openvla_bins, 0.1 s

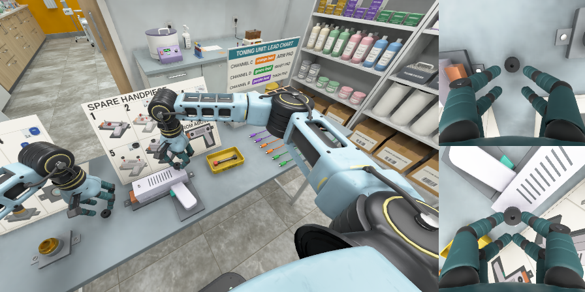R -139 52 570, 0 70 72, -95 -22 21, 20, tips 18 -17 131, 19 19 131, -19 8 128, -19 -8 128. L -371 183 509, 0 70 72, -91 29 -29, 31, tips 19 24 131, 19 -24 131, -19 -24 131, -19 24 131. Base. Camera 535, 0 -70 -72

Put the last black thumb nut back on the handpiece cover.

128 128 128 128 128 128 12 128 128 128 128 128 128 128 128 128 128 128 128 127 131 132 128 128 128 71 128 128 128 128 128 128 128 128 128 128 128 128 128 128 128
